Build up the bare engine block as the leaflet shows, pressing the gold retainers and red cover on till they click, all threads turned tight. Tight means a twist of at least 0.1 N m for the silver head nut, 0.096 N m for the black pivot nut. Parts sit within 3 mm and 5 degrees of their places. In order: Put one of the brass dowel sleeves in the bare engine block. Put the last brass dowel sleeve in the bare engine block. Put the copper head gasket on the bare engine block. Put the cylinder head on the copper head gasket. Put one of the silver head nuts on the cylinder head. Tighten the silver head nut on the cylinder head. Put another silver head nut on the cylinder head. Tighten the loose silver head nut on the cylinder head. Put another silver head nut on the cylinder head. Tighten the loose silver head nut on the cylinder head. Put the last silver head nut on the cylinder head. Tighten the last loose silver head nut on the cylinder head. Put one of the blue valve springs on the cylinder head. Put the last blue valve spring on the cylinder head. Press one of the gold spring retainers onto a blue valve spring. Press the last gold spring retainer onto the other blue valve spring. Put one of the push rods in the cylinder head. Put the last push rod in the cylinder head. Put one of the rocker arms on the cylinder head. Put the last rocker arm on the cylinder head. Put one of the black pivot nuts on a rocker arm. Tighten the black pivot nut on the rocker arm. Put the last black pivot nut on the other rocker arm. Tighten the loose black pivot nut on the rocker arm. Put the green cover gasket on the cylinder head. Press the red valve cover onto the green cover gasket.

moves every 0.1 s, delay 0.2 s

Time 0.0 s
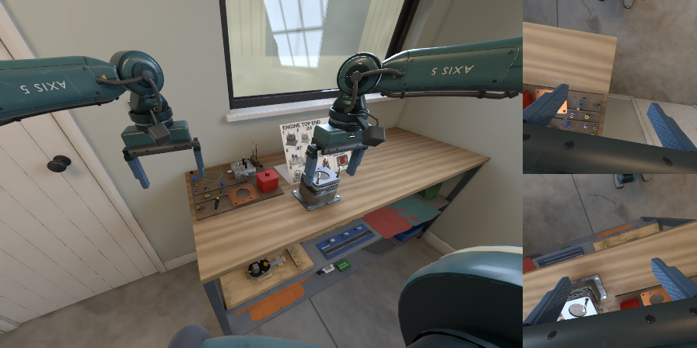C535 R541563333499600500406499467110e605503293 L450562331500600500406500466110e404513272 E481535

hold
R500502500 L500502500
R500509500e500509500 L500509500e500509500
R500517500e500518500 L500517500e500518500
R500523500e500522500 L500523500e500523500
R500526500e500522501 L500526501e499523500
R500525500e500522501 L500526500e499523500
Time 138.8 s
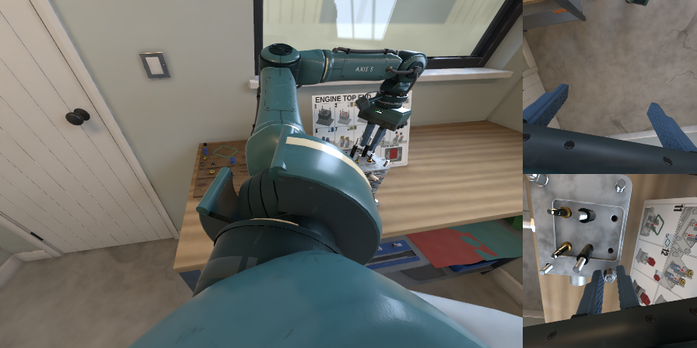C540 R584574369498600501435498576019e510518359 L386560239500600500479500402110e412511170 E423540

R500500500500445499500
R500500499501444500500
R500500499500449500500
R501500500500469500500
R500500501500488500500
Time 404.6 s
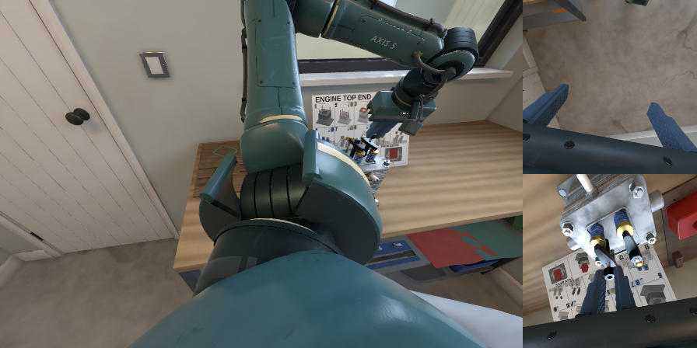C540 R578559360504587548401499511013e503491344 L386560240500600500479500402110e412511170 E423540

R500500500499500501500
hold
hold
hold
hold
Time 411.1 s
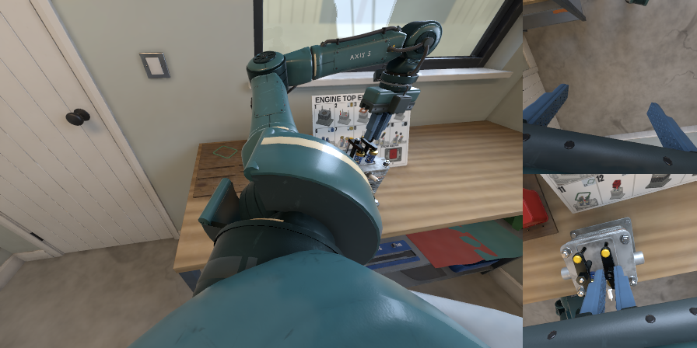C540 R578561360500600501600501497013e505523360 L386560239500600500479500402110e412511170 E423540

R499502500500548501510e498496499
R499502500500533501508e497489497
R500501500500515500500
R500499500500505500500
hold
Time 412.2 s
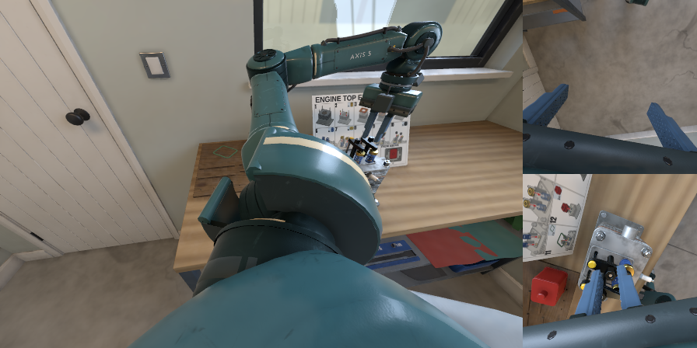C540 R578562360499600501577501437021e504521360 L386560239500600500479500402110e412511170 E423540

R500500500500446500500
R500500500500444500500
R500500500500445500500
R500500500500445499500
R501500500500445499500e498488496
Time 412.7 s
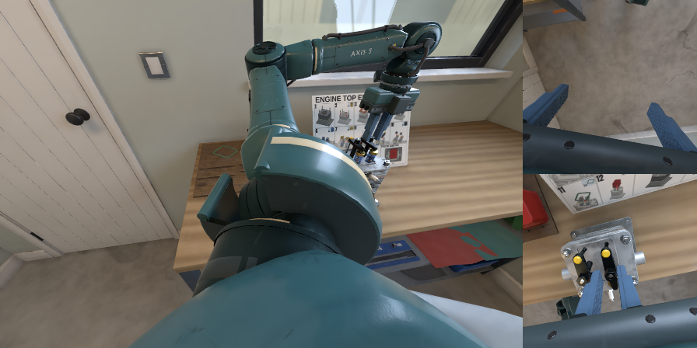C540 R578562360499600501594501534021e504517359 L386560239500600500479500402110e412511170 E423540

R500499500500445500500
R500499500500445500500
R500500499500445500500 L500500500
R500500500500445499500
R501500500500445499500e499485493
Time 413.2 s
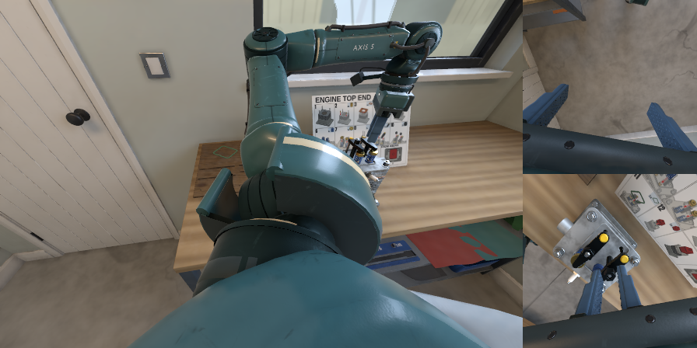C540 R578562360499600501507499600021e503511356 L386560239500600500479500402110e412511170 E423540

R501500500500445500500
R500500499499445500500
R500499500500445499500
R500499500500445499500
R501500499500445499500
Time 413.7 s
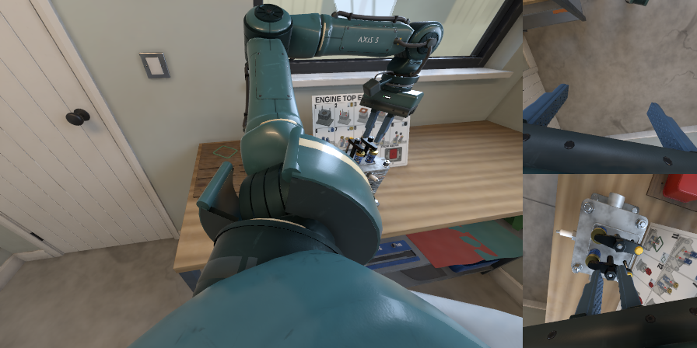C540 R578561360499600502417498556021e503503353 L386560239500600500479500402110e412511170 E423540

R500500500500444500500
R500500500500449500500e502492495
R500500500500468499500
hold
hold
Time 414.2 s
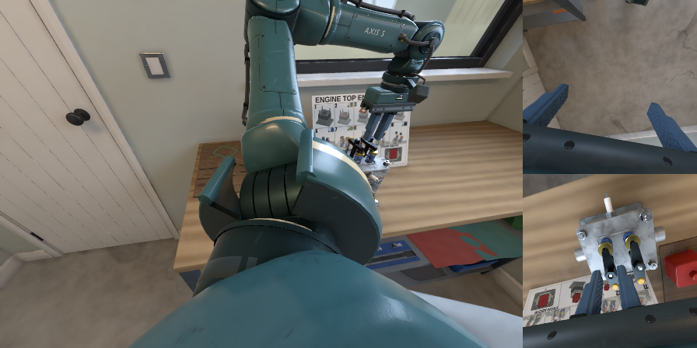C540 R578562360499600502402499480021e504497349 L386560240500600500479500402110e412511170 E423540

R500500500500500500489
hold
hold
hold
R501500500500504500500
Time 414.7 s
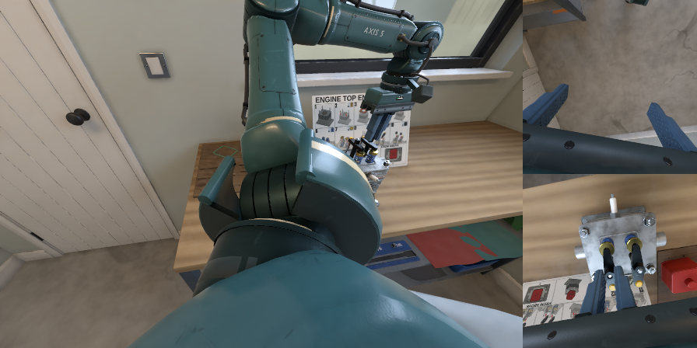C540 R578562360499600501402500478014e504497349 L386560240500600500479500402110e412511170 E423540

R501500501500523500496
R500500501500543500500
R500500501500552500500
R500500501500554501500
R501500501500554500500
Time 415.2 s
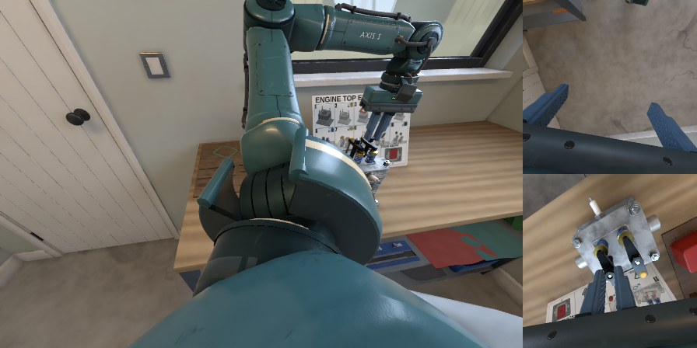C540 R578562360499600501409499541013e503503352 L386560240500600500479500402110e412511170 E423540

R501500501500554500500e500513506
R501500501500554500500
R501500501500553500500
R501500501500553500500
R500501501500554500500
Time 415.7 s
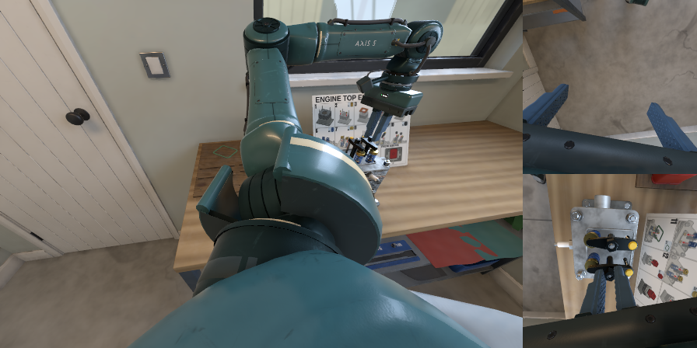C540 R578561360499600501476499597013e503511356 L386560239500600500479500402110e412511170 E423540

R500501500500554500500e500510504
R500501500500554500500
R500501500500554500500
R500501500500554500500
R500501500500554500500e500506502
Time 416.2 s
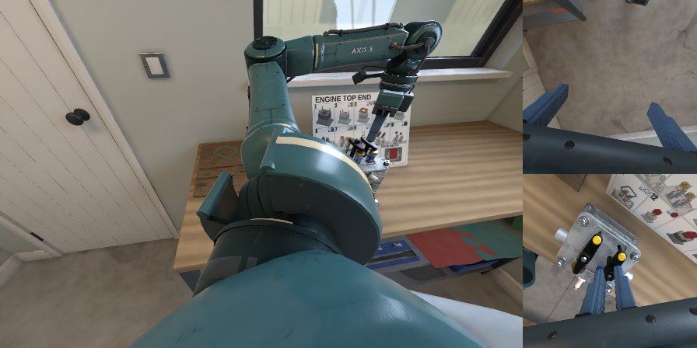C540 R578561360499600501578500563013e504517359 L386560240500600500479500402110e412511170 E423540

R500501500500553500500
R500501500500554500500
R499501500500554500500
R499501500500554500500
R499501500500550501510
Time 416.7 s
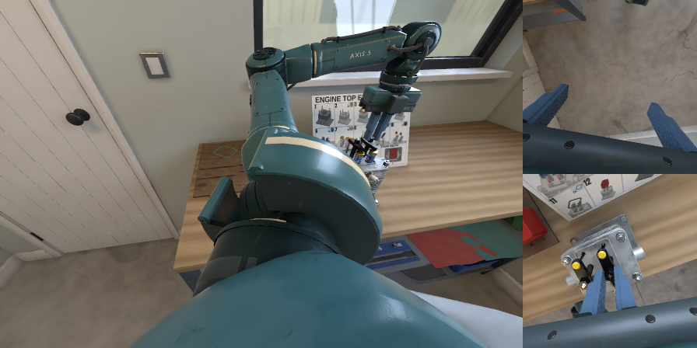C540 R578561360500600501597501477013e504521360 L386560240500600500479500402110e412511170 E423540

R499501500500533501507
R499500500500515500500
R500500500500504500500
hold
R500500500500500500500
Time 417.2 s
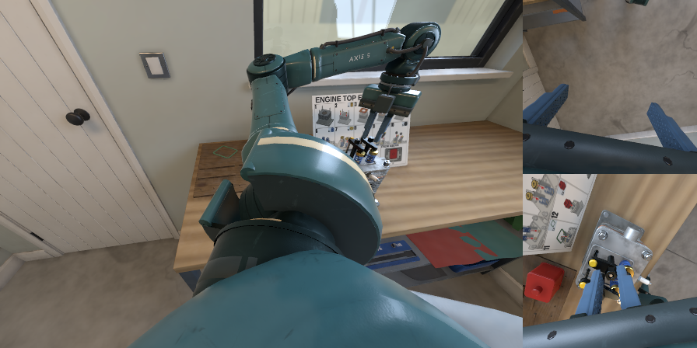C540 R578562360499600501573502431020e505523361 L386560239500600500479500402110e412511170 E423540

hold
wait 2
R501500500500477500500e499493498
R501500500500453500500
R500500500500446500500
R500499500500445499500
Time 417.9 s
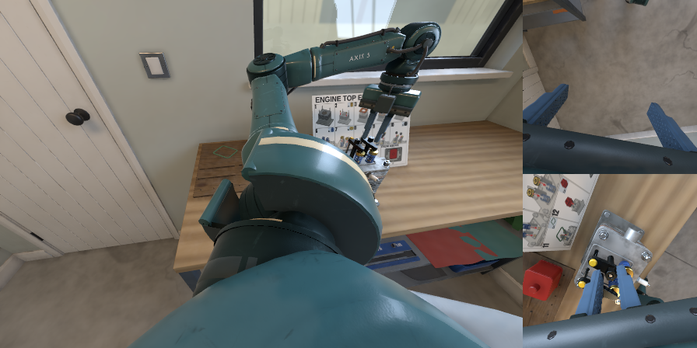C540 R578562360499600501587502450020e505521360 L386560239500600500479500402110e412511170 E423540

R500499500500445499500
R500500499500445500500
R500500500500445500500
R500500500500445500500
R500500500500445500500
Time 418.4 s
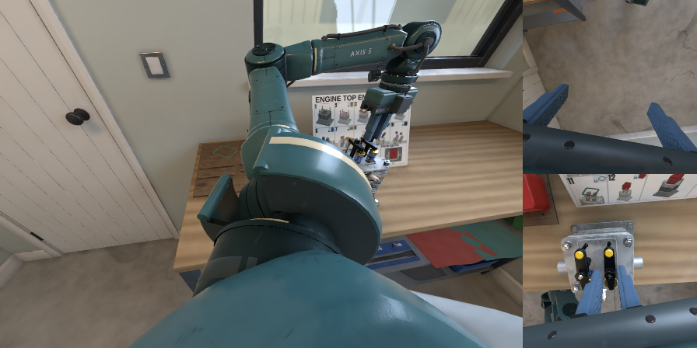C540 R578561360499600501586500550020e504517359 L386560240500600500479500402110e412511170 E423540

R500500500500444500500
R500500500500444500500
R500499500500446499500
R500499500500446499500e499486494
R501500500500444500500
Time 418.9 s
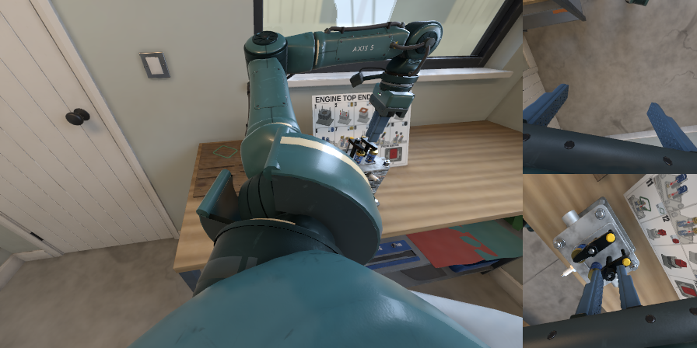C540 R578562360499600501500499600020e503512357 L386560240500600500479500402110e412511170 E423540

R501500499500444500500
R500500499500446499500
R500500500500445499500
R500500500500444499500
R501499500500444499500e502481490
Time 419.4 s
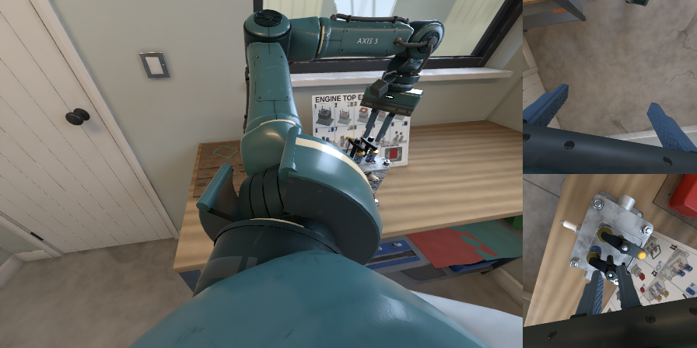C540 R578561360499600502413498550020e503504353 L386560239500600500479500402110e412511170 E423540

R500500500499450500500
R500500500499469500500
R500500500500489499500
hold
R500500500500501500489
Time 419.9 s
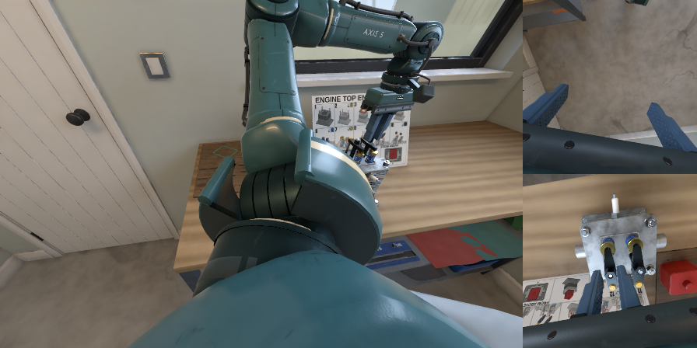C540 R578562360499600501404499471020e504498350 L386560240500600500479500402110e412511170 E423540

hold
R501500500500500500500
hold
R501500500500504500500
R500500500500523500500
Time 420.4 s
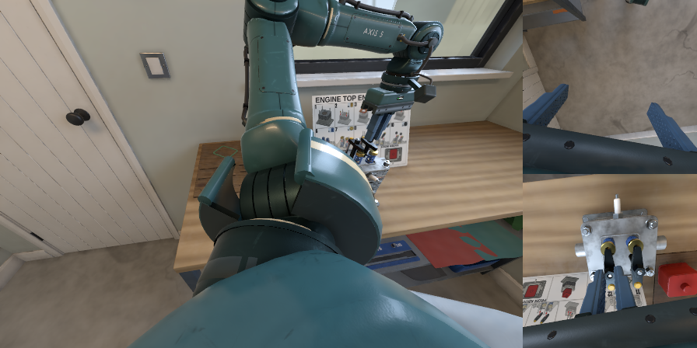C540 R578562360499600501404499471014e504498350 L386560240500600500479500402110e412511170 E423540

R500500500500543500500
R500500501500552500500
R500500501500554500500e499515508
R501501501500554500500
R501501501500553500500
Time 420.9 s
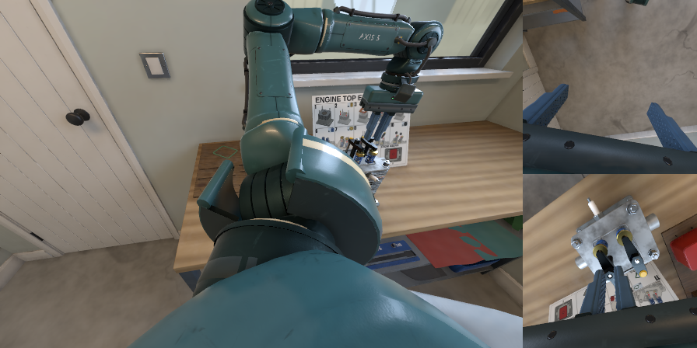C540 R578562360499600501406499535013e503505353 L386560240500600500479500402110e412511170 E423540

R500501501500553500500
R500501501500554500500e500511505
R500501501501553500500
R500501500501553500500
R500501500500554501500
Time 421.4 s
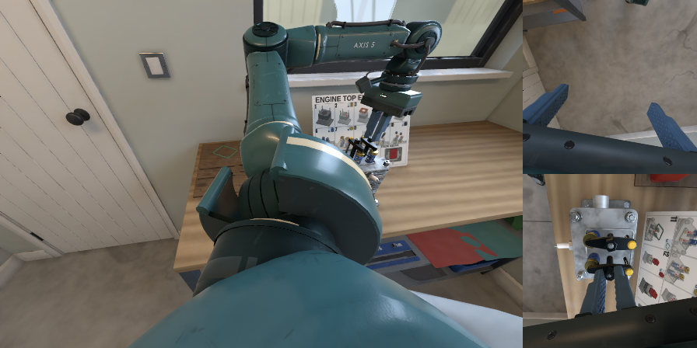C540 R578561360499600501480499598013e503512357 L386560240500600500479500402110e412511170 E423540

R500501500500554501500
R500501500500553500500
R500501500500554500500e500506502
R500501500500554500500
R500501500500554500500
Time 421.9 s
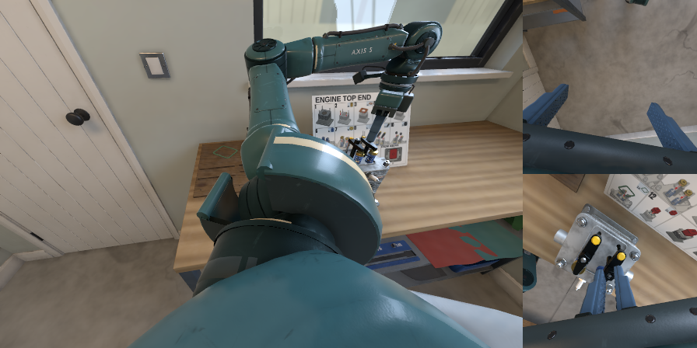C540 R578561360499600501573500569013e504518359 L386560240500600500479500402110e412511170 E423540

R500501500500553501500
R499501500500553501500
R499501500500554500500
R499501500500551500510
R499501500500533501507
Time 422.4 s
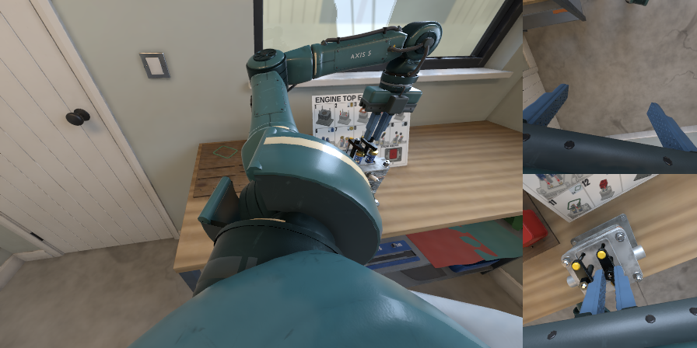C540 R578562360499600501597501474013e504522360 L386560240500600500479500402110e411511170 E423540

R499501500500514501500
hold
hold
R500500500500500500500
hold
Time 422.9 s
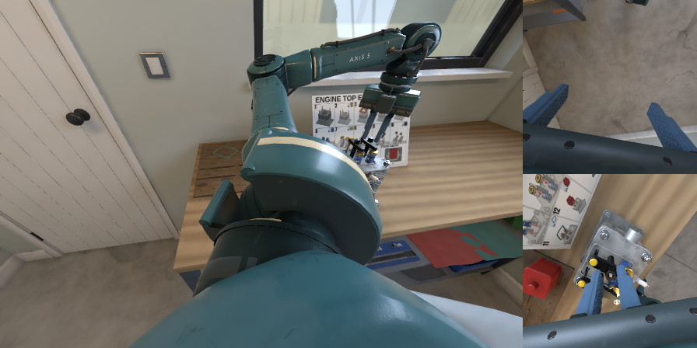C540 R578562360499600501577502437020e505523361 L386560239500600500479500402110e412511170 E423540

hold
R500500500500477500500e498494498
R500500500500453499500
R500500500500445499500
R500500500500445500500
R500500500500445500500
R500499500500445500500
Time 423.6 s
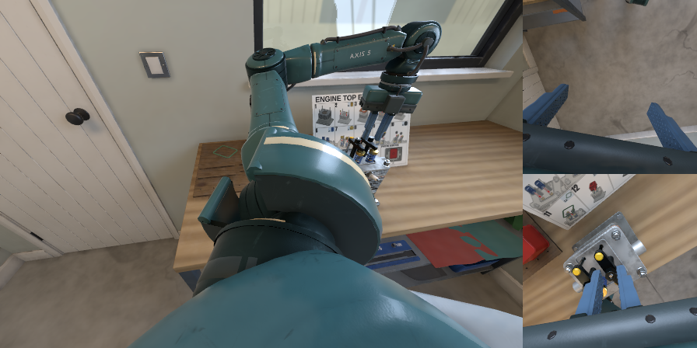C540 R578561360499600501600501498020e504520360 L386560239500600500479500402110e412511170 E423540

R500499500500445499500
R500500500500445499500
R500500500500445500500
R501500499500446500500e500488496
R501500500500445500500
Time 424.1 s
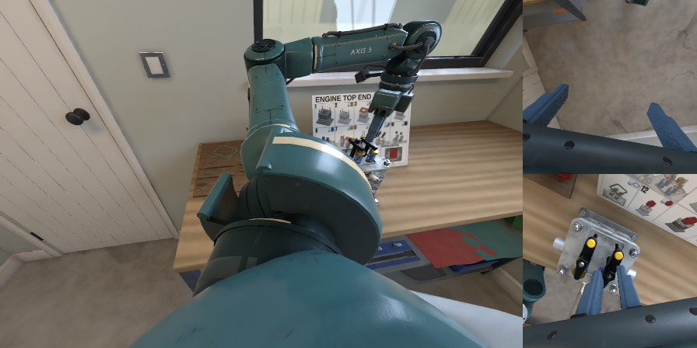C540 R578561360499600502552499585020e503516358 L386560240500600500479500402110e412511170 E423540

R500500500500445499500
R500500500500444499500
R500500500499445500500
R500500500499445500500
R500500500500445499500e500483492
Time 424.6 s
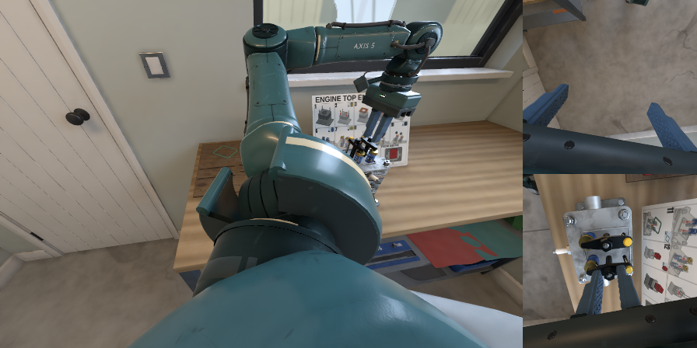C540 R578562360499600502452498588020e503509356 L386560240500600500479500402110e412511170 E423540

R500500499500445499500
R500500499500445500500
R501500500500445500500
R501500500500449499500
R500500500500468499500
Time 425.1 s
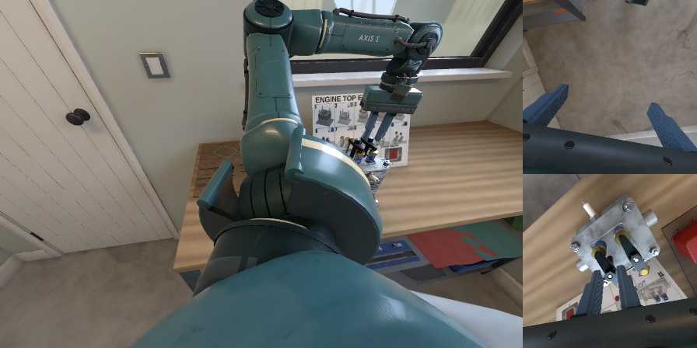C540 R578562360499600501400499503020e504500351 L386560240500600500479500402110e412511170 E423540

hold
R500500500500498500500
R500500500500500500489
hold
R500500500
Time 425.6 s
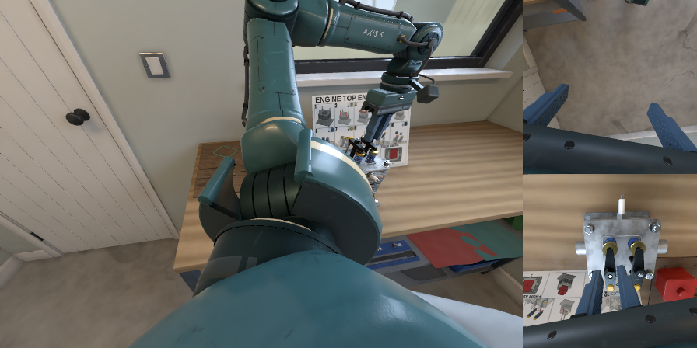C540 R578562360499600501407500464020e504498349 L386560239500600500479500402110e412511170 E423540

hold
R501500500500504500500
R500500500500523500500
R500500501500543500500
R500500501500552500500e498514508
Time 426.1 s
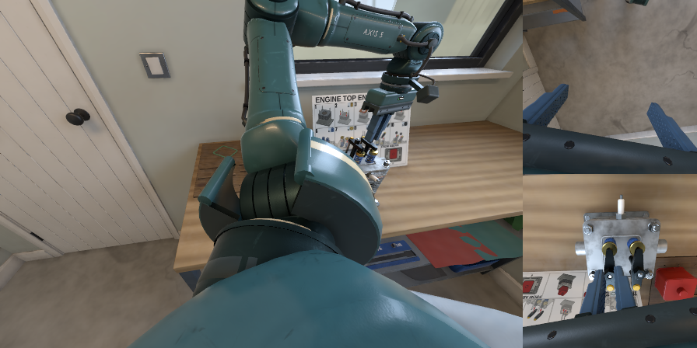C540 R578562360499600501402499478013e504500351 L386560240500600500479500402110e412511170 E423540

R500500501500553500500
R500500501500553500500
R501500501500553500500
R501500501500553500500
R501500501501553500500e501511505
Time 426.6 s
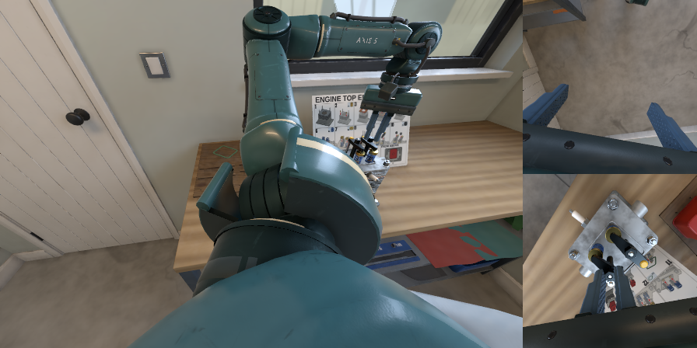C540 R578562360499600501423499563013e503508355 L386560239500600500479500402110e412511170 E423540

R500500501501554500500
R500500501500554500500
R500500500500554500500
R500500500500553500500
R500501500500553500500e501506502
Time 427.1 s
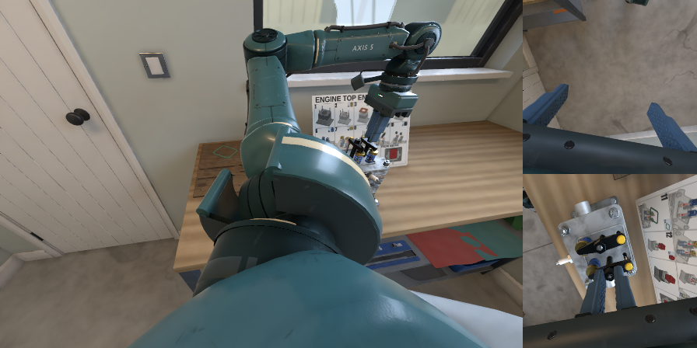C540 R578562360499600501513499599013e503515358 L386560240500600500479500402110e412511170 E423540

R500501500500553500500
R500501500500554500500
R500501500500554500500
R500501500500553500500
R499501500500553501500
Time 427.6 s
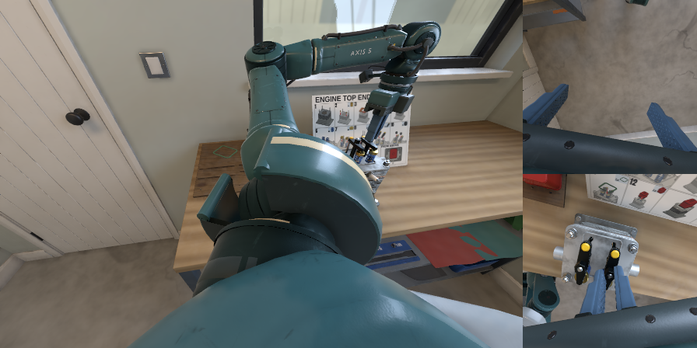C540 R578562360499600501591500541013e504519359 L386560239500600500479500402110e412511170 E423540

R499501500500554501500e501504501
R499501500500551500510
R499501500500533500507
R500500500500514500500
R500500500500504500500
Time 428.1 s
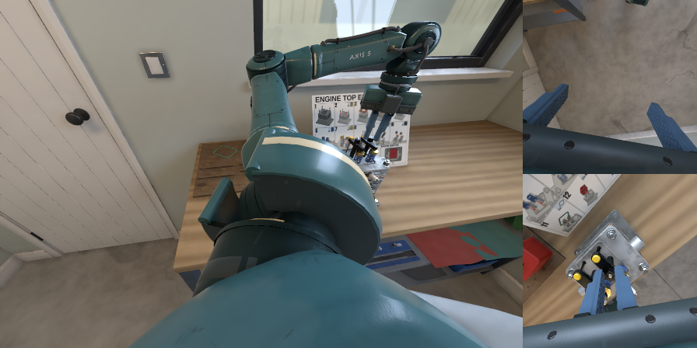C540 R578562360499600501586501449023e504522360 L386560239500600500479500402110e412511170 E423540

R500500500500501500500
hold
hold
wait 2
R500500500500478500500
R500500500500456500500
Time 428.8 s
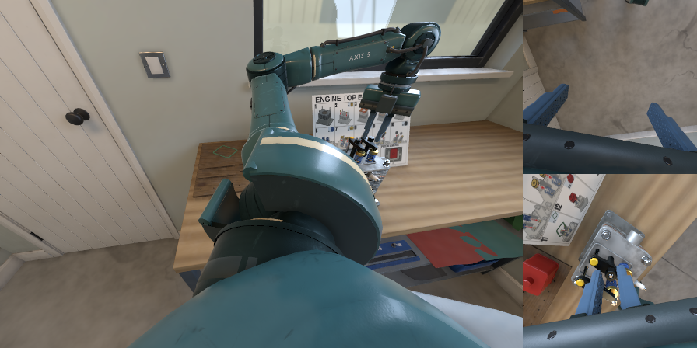C540 R578562360499600501582501443020e504522360 L386560240500600500479500402110e412511170 E423540

R500499500500449500500
R500499500500449500500
R500500500500448500500
R500500500500448500500
R500500499500449500500
